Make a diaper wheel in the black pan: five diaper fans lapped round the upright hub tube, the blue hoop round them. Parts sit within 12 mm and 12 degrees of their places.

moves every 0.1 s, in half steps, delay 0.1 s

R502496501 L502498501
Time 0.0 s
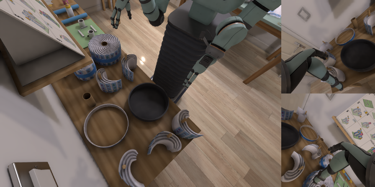C562 R484592394500600500435500424081t513490603i518589604m503590605e529608435 L560608328500600500564500577081t513510603i518411604m503410605e609615384

hold
Li501500500
Lm501500500
Li502500500m502500500
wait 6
Ri501500500
Rm501500500
Ri502500500m502500500
hold
hold
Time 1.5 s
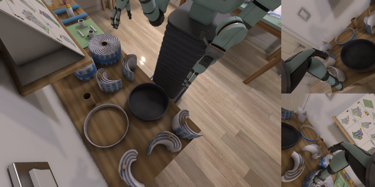C562 R484591393500600500436500424081t513490603i520589604m505590605e529608435 L560608328500600500564500577081t513510603i520411604m505410605e609615384

hold
hold
hold
Le505500492
Le514502483
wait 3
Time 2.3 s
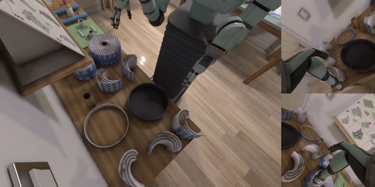C562 R484591393500600500436500424081t513490603i520589604m505590605e529608435 L560608328500600500564500577081t513510603i520411604m505410605e611615382

hold
B501501499
B507507495
R502498501 B516516488
B525526481
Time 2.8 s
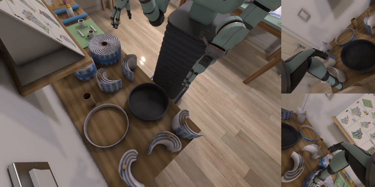C562 R483591393500600499435500424081t513490603i520589604m505590605e529608433 L559607327500600500565500576081t513510603i520411604m505410605e611615380

B533534476
B540539472
B543541470
B542542469
B539539471
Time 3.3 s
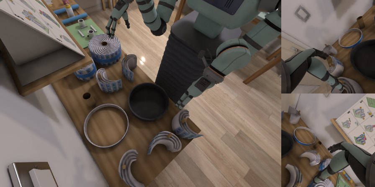C562 R481592374500600500427500431081t513490603i520589604m505590605e530608414 L549608300500600501572499569081t513510603i520411604m505410605e607615352

B535534475
B528527480
B518519486
B508509494
hold
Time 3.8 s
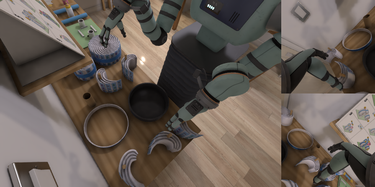C562 R477592362500600501422501437081t513490603i520589604m505590605e530608395 L540608282500600501577499563081t513510603i520411604m505410605e600615328

hold
hold
hold
hold
hold
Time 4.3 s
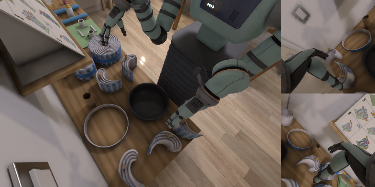C562 R477592363500600500422500437081t513490603i520589604m505590605e530608395 L540607284500600500577500563081t513510603i520411604m505410605e600615327

hold
hold
hold
hold
R500506500e494508506 L500506500e517508470
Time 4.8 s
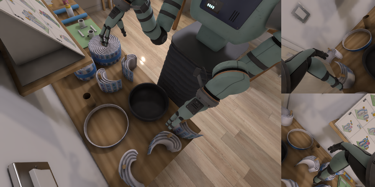C562 R478591363500600500422500437081t513490603i520589604m505590605e530608395 L540608284500600500577500563081t513510603i520411604m505410605e600615327

R500518500e498522499 L501520498e535522435
R503532499e508532481 L503532499e542532417
R503536499e514536468 L503536499e540532409
R500532500e513532465 L502534501e527528429
R500526500500500500500e508526477 L502522501e509524468
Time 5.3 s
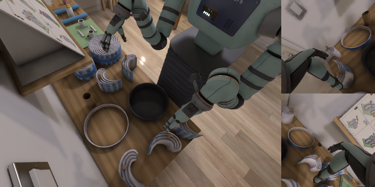C562 R477600363500600500422500437081t513490603i520589604m505590605e531615393 L540616283501600500577500563081t513510603i520411604m505410605e610621311

R501514503e502514494 L501506503e498514492
R502502504e498504503 L501496506e498502499
Re497500505
hold
hold
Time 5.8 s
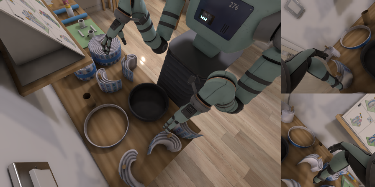C562 R477603363500600500422500437081t513490603i520589604m505590605e532618389 L540618284500600500577500563081t513510603i520411604m505410605e610624307

R487508487499500502500t500501500i500497501m500499500e464514548
R474522474498500503500t500504501i500493501m500495500e430522597
R462538463495500504500t500504501e407512628
R451550454494500506500t500506501m500495500e412496617
R445556450493500507500t500504501i500501500m500499500e438488577
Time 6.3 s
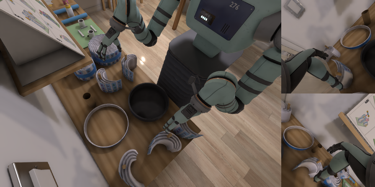C562 R471609355498600499422498437078t513493604i520582605m505585605e519621406 L540618284500600500577500563081t513510603i520411604m505410605e611624307

R442556446493500507500t500509501i500497500m500497500
R444556442492498509500t500501500i500499500
R446556441490498508500t500504500i500497500m500497500
R444556442492500509500t500497499i500501500m500499500
R443556444492500509500
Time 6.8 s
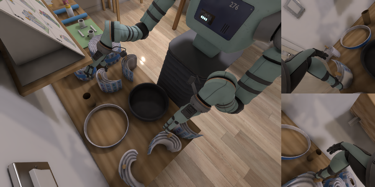C562 R455625339492599494423490437069t513499605i520580605m505582605e508617416 L540618283500600500577500563081t513510603i520411604m505410605e611624307

R445556445492500509500
R448552447492500509500t500499500
R456544457493500507500
R469534468
R481522481497500505500
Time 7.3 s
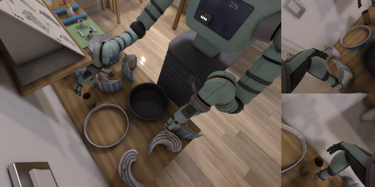C562 R441640325486598489423482438072t513497604i520581606m505582605e502612409 L540618284500600500577500563081t513510603i520411604m505410605e611624307

R492512490
R498504496
hold
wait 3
R503496502
R503494502
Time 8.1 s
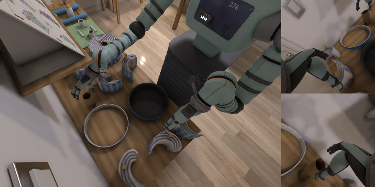C562 R439643323484598488424479438072t513497604i520581606m505582605e502610406 L540618284500600500577500563081t513510603i520411604m505410605e611624307

hold
hold
hold
R499506502503500495500t500505500i500496500m500495500 L483500486498504499500t500495501i500508501m500506500
R497516501508500488500 L460506467499508497500t500489501i500514501m500511500
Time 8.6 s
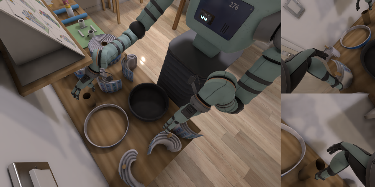C562 R439643323484598488424480438072t513497604i520581606m505582605e502610406 L539618283500600500578500563081t513510603i520411604m505411605e611624307

R497530498511498483500t500505500i500496500m500495500 L439512451499512497500t500489501i500514501m500512500
R497540498515498481500t500505500i500496500m500495500 L425514439498516496500t500487500i500511500m500512500
R500538500513500484500t500505500i500496500m500495500 L419516433497518498500t500488500i500511500m500512500
R502528501508500488500t500505500i500496500m500495500 L418516432497518498500t500488500i500504500m500512500
R502512501504500493500t500505500i500496500m500495500 L418516435496518499500t500494500i500504500m500505500
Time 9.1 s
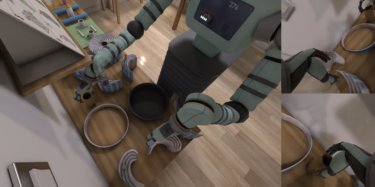C562 R438652323499600499423498437057t513505605i520575605m505574605e499605400 L520623268505600499586497552051t513493605i520431606m505428605e603615294

Rt500504500i500496500m500495500 L417518434496518499500t500496500i500503500m500504500
R502496504t500504500i500496500m500495500 L417522434496518499500t500498500m500501500
Rt500504500i500496500m500495500 L420524436496518499500t500499500i500502500m500502500
Rt500504500i500495500m500495500 L435524446496516499500t500498500i500502500
Rt500504500i500495500m500495500 L451522458496512499500t500499500i500500499
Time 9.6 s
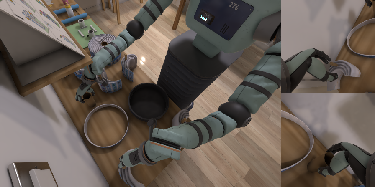C562 R438654323501600500423501437044t513511605i520569605m505567605e499604398 L498630249508600495593495536041t513488605i520434606m505434605e586598285

Rt500504500i500495500m500495500 L470516476
Rt500499500i500495500m500499500 L489510491496502502500i500499500
Ri500495500 L498504499
Ri500494500m500501500
Rt500505499i500499499m500497499
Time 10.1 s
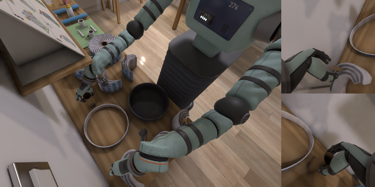C562 R438654323501600500423501437040t513511605i520562606m505564605e499604398 L492634244507599493595495532040t513487605i520434605m505434605e578590285

R503494502t500511499i500499499m500495499
R511480505t500508499i500500499m500497499
R524464511i500498500m500497500
R549456520t500506500i500497500
R572456528t500507499i500496500m500496499
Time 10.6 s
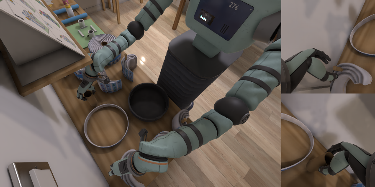C562 R442649324501600500423500437037t513513604i520563605m505563605e500606401 L492634244507599493595495532040t513487605i520434605m505434605e578590285

R586460530t501508499i499495499m500495498e537544538
R592464527t501510499
R596470522t501511498i499495499m500495498
R597474513m500495499e534526517
R600476501e516512515
